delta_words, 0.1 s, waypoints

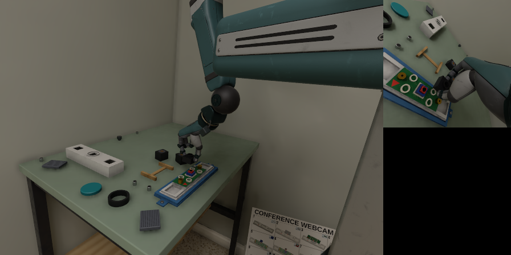R 15 263 600, 10 99 14, -79 -1 61, 18, tips 15 23 124, 15 69 125, 6 44 63. Base. Camera 1133, 2 26 96, 100 -8 0

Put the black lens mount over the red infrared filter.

R right 5 down 3 near 32 ccw 3 close 14t501512498i502489497m500500500 B500500501
